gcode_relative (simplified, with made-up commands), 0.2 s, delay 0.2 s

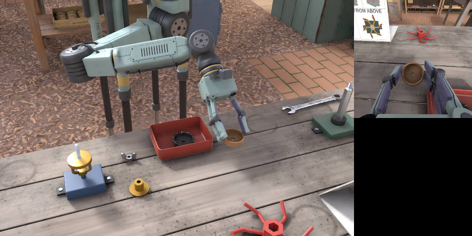R 719 -117 75, 80 -16 -58, -20 -98 0, 54. Camera 1230 -616 648, -67 43 -61, 54 84 0

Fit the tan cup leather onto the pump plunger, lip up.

G91 G1 X-11.0 Y-41.7 Z17.8 A-0.1 B0.0 C-5.2 S50.7
